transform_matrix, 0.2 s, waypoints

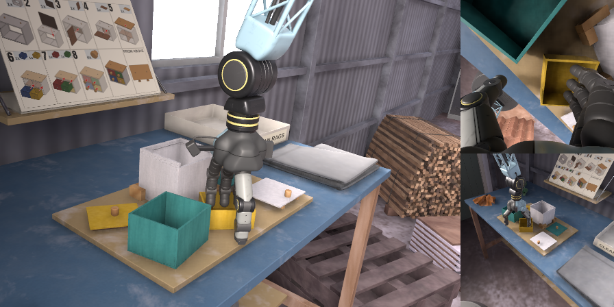R 641 206 855, 0 0 -100, 85 -53 0, 121, tips 0 -73 176, 30 71 178, 0 71 178, -30 71 178. Camera 131 775 1246, 65 -69 -33, -70 -70 10
matrix: 0.531 0.847 -0.002 0.641 0.847 -0.531 0.002 0.206 0.001 -0.003 -1.000 0.855; gripper: 0.121; thumb: 0.000 -0.073 0.176; index: 0.030 0.071 0.178; middle: 0.000 0.071 0.178; ring: -0.030 0.071 0.178

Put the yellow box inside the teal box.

matrix: 0.532 0.847 0.000 0.641 0.847 -0.532 0.003 0.207 0.003 -0.001 -1.000 0.851; gripper: 0.122; index: 0.030 0.072 0.178; middle: 0.000 0.072 0.178; ring: -0.030 0.072 0.178
